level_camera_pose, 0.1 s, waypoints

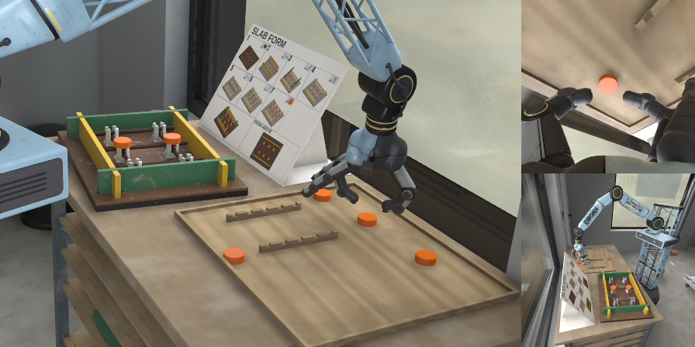R 266 709 1556, 1 99 15, -92 -5 38, 48, tips 0 -37 158, 30 125 157, 0 34 160, -30 125 157. Camera 1556, 2 39 92, 100 -6 0
R567677639501599515408495538048t500500500i500500500m500500500r500500500

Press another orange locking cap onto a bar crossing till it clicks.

R566682640501599515407496537048t500499500
